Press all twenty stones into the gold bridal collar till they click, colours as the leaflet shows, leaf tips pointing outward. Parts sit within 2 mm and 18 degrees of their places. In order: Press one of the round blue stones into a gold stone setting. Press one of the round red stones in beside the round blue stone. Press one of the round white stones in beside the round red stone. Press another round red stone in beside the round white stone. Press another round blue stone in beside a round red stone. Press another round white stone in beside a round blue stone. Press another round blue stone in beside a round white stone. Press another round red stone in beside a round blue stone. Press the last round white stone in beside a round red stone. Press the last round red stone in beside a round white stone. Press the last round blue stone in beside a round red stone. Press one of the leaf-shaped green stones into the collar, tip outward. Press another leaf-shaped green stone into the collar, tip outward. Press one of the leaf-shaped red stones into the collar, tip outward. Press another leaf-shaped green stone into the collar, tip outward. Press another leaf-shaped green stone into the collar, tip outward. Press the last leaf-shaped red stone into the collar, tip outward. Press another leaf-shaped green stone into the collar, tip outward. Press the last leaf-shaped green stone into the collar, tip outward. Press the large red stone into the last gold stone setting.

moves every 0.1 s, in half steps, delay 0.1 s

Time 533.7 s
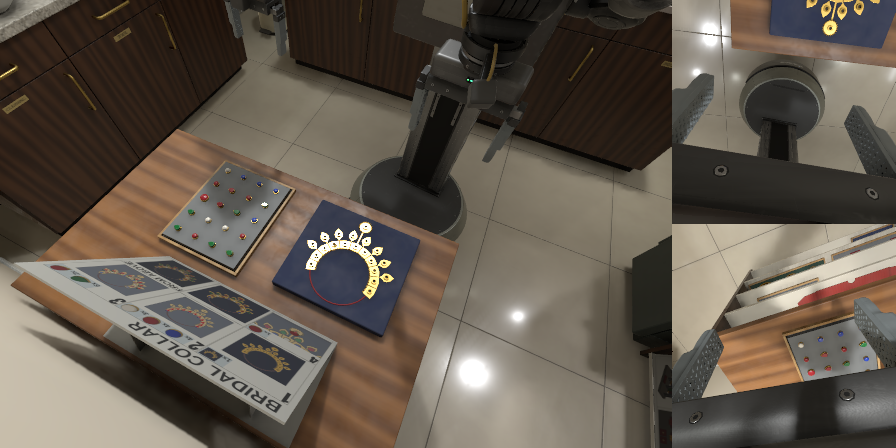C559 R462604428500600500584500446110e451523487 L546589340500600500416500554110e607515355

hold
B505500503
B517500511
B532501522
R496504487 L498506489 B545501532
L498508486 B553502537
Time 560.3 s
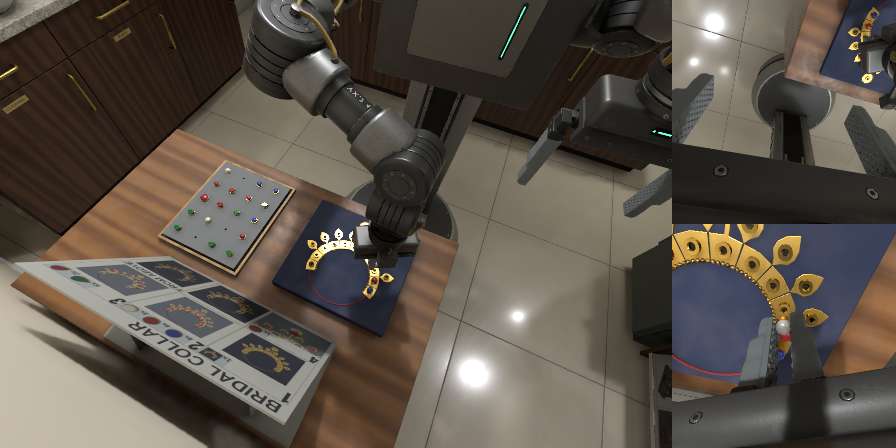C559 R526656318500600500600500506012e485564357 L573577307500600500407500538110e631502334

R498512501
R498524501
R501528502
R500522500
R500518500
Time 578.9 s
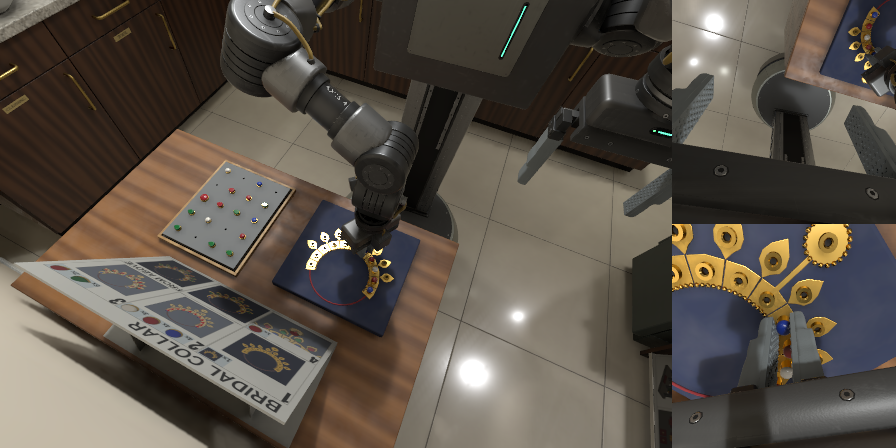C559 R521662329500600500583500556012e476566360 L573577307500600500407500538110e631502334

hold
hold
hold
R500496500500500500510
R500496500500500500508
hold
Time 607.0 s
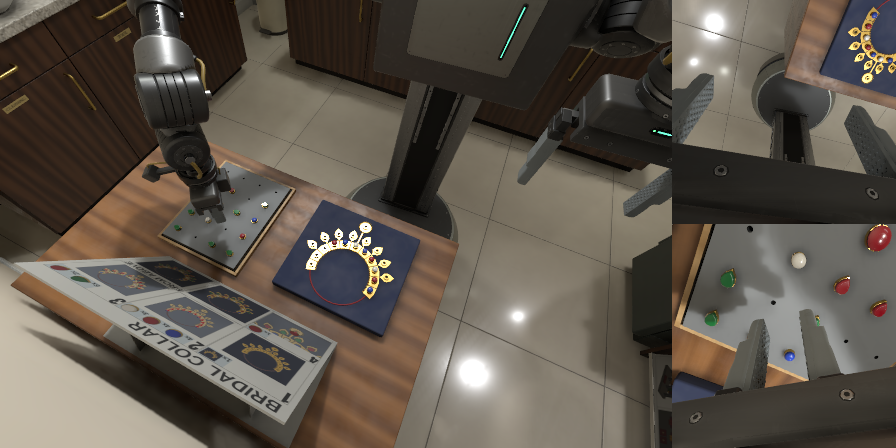C559 R438654348501600500470501596027e431556401 L573577307500600500407500538110e631502334

R456524509501496502500
R481518503
R494510501
hold
hold
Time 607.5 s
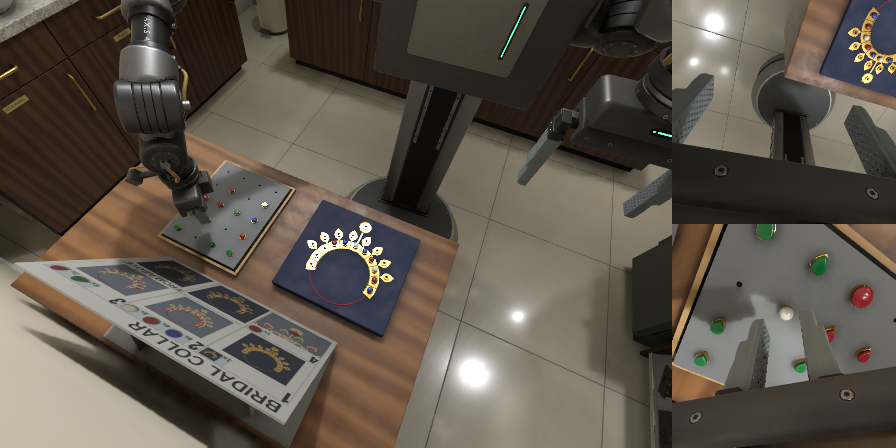C559 R430658350500600500468500595027e429561404 L573577307500600500407500538110e631502334

hold
R501512502
R499526503
R500532504
R501528502
R500518500
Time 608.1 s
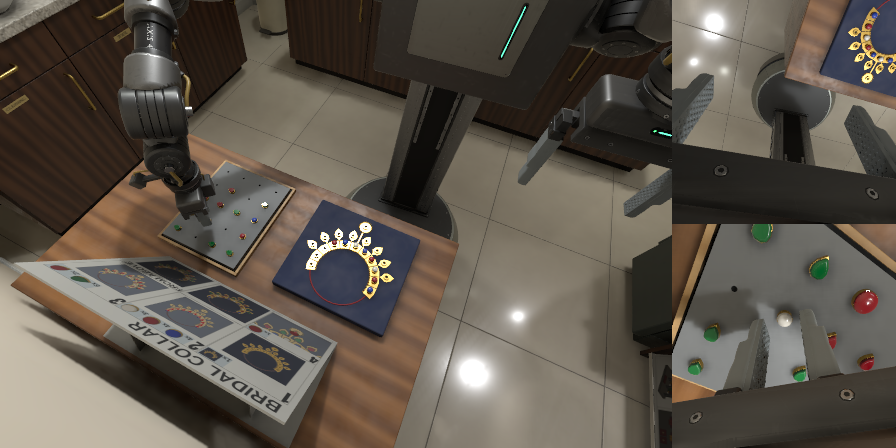C559 R430662350500600500468500595027e429563404 L573577307500600500407500538110e631502334

R500510500
R500504500
hold
hold
R500500500500500500473
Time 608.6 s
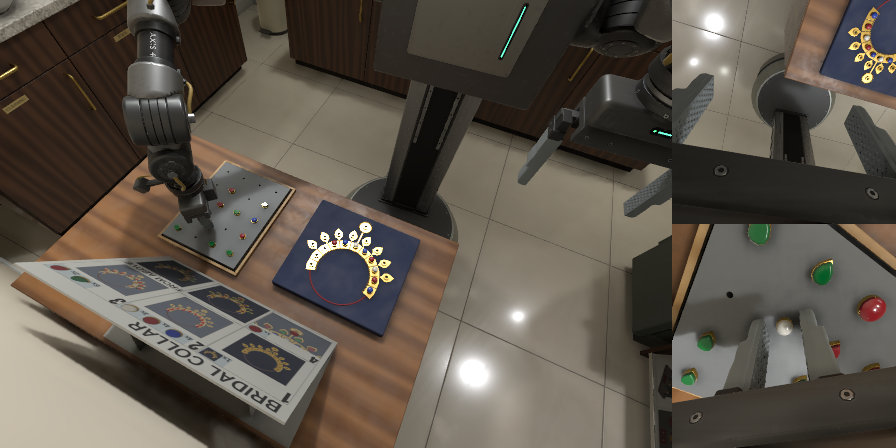C559 R430665350500600500468500595027e429565403 L573577307500600500407500538110e631502334

hold
hold
hold
R500498500
R500488500
R503474501
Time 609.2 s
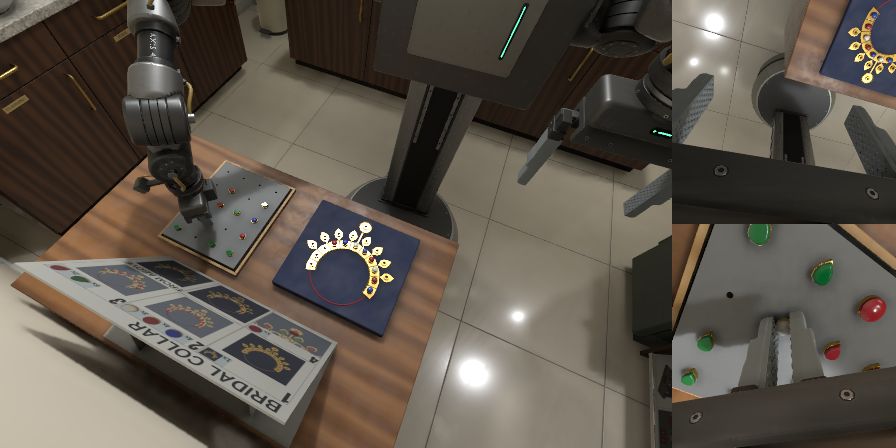C559 R430665350500600500468500595012e429565403 L573577307500600500407500538110e631502334

R515454498500498500500
R532442491500496500500
R565442483500492500500
R593454475500490500500
R607472471502488499500e531476455
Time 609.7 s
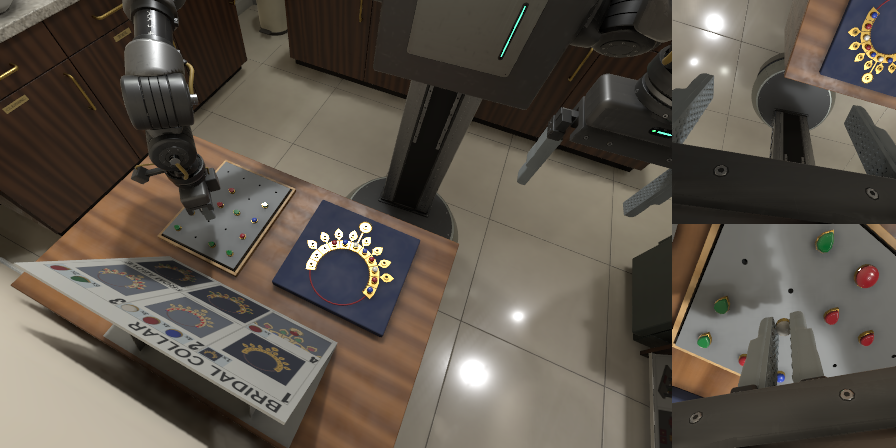C559 R436654348500600499466500594012e429559403 L573577307500600500407500538110e631502334

R612482468502488499500
R613492469502486499500
R612496472500486500500
R614500471499486498500
R613502469499486498500e557498436
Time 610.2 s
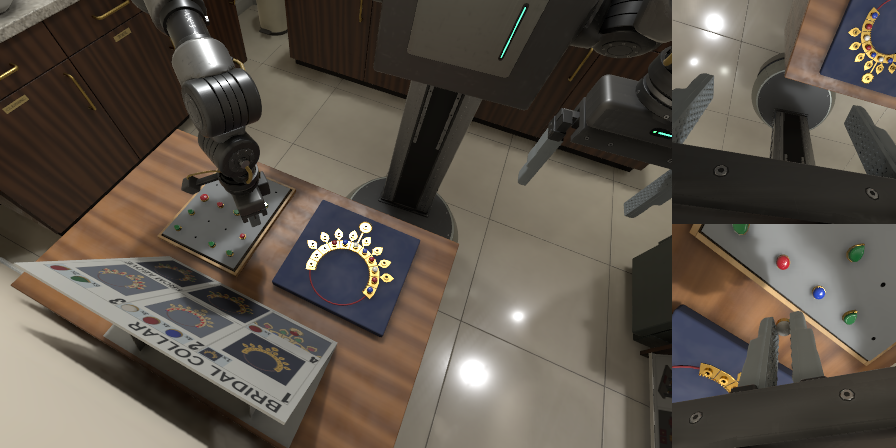C559 R463650341499600500455500590012e439555390 L573577307500600500407500538110e631502334

R611506470500488500500
R611510470500488500500
R599516473500490500500
R582522477500492500500
R553524486
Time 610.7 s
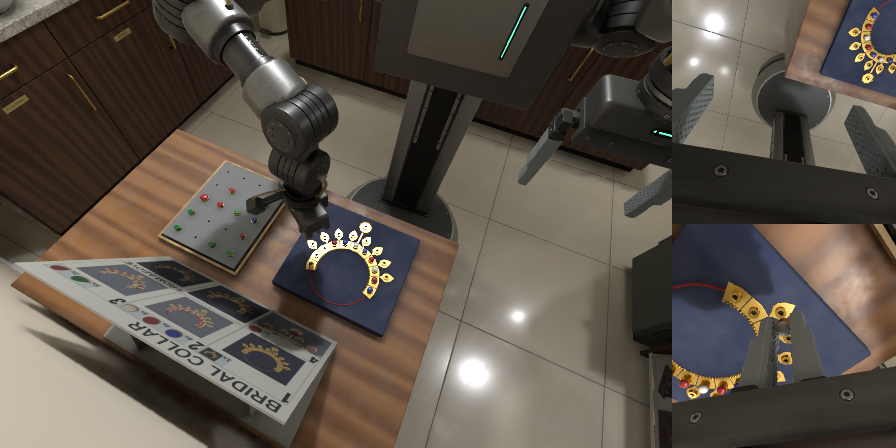C559 R491652333499600500446500584012e454557374 L574577307500600500407500538110e631502334

R529522494499498498500
R511512498
hold
R500500500
hold
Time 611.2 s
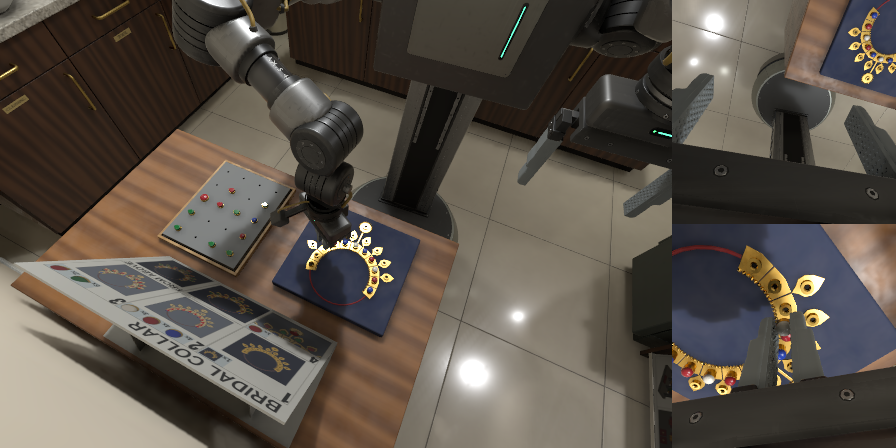C559 R498656331500600500445500583012e459560370 L573577307500600500407500538110e631502334

hold
R498514501
R497526502
R498528501
R500522500
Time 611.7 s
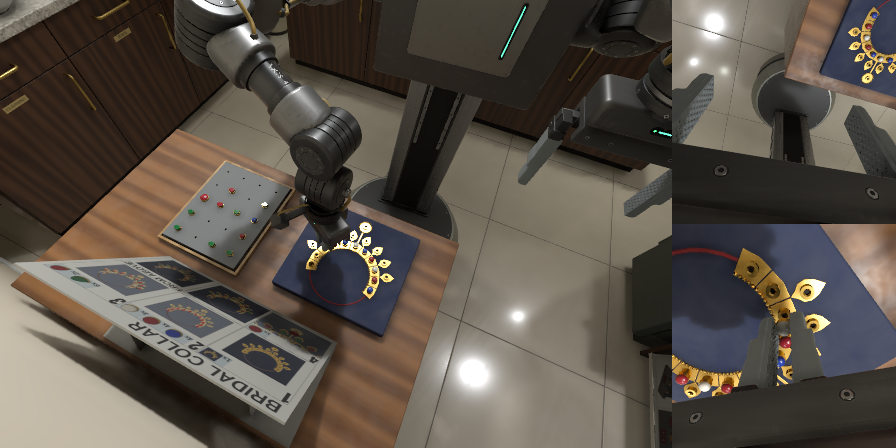C559 R498659332500600500445500583012e459562370 L573577307500600500407500538110e631502334

R500520500
R500518500
R500516500
R500516500
R500518500
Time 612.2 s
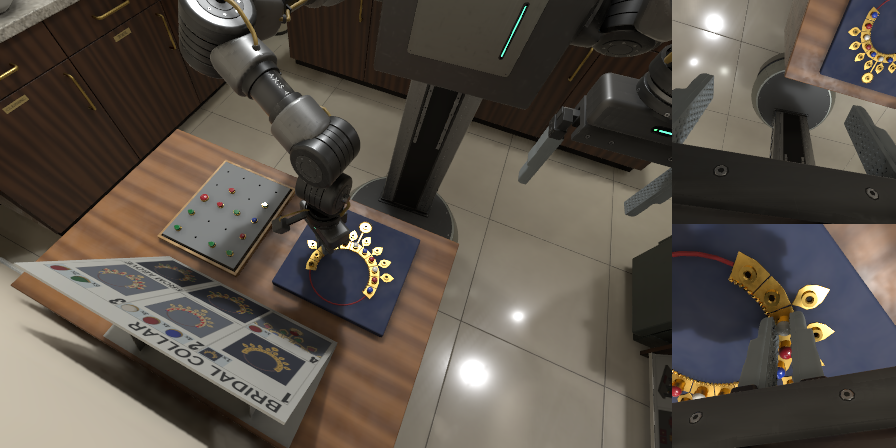C559 R498662332500600500445500583012e459565369 L574577307500600500407500538110e631502334

R500516500
R500506500
R500498500e500490500
R500496500
hold
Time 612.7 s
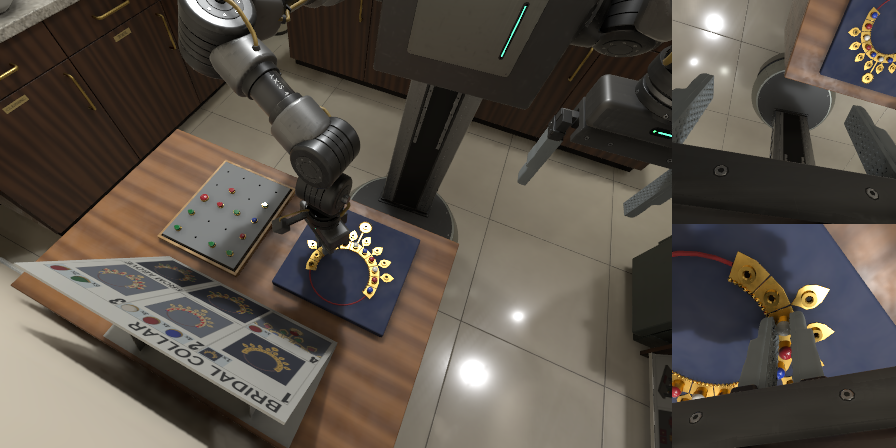C559 R498663332500600500445500583012e459565369 L573577307500600500407500538110e631502334

hold
hold
hold
R500496500500498500510
R500496500500498500508
hold
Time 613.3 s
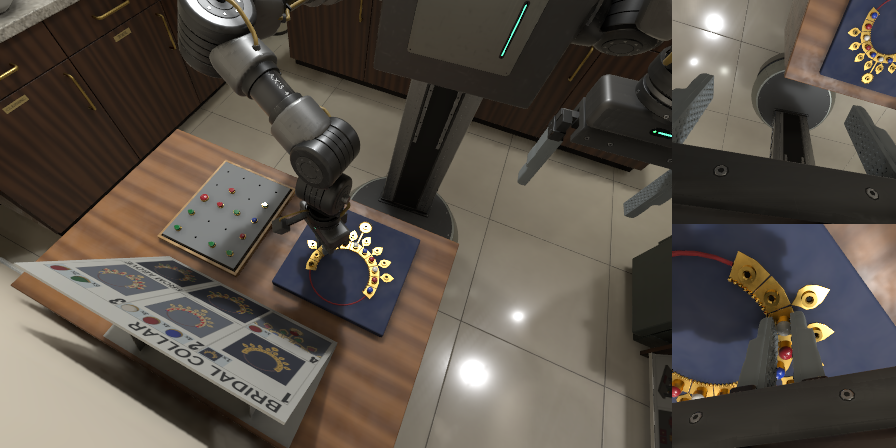C559 R498662332500600500444500583020e460564369 L573577307500600500407500538110e631501334

hold
R500494500
R500484500
R489470502
R470458505500496500500
